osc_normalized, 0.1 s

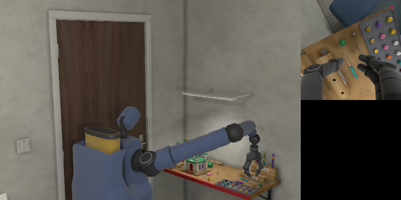R 801 -567 79, -1 1 -100, -86 51 1, 40, tips 0 -32 176, 15 31 178, -15 30 178. Base. Camera -1581 -1869 1049, 71 69 -16, 70 -72 -1

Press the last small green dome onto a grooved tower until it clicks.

[-0.005, -0.097, -0.034, 0.004, -0.003, -0.092, 0.47, 0.000, 0.000, 0.000, 0.000, 0.000, 0.000, 0.000, 0.000, 0.000, 0.000, 0.000, 0.000]
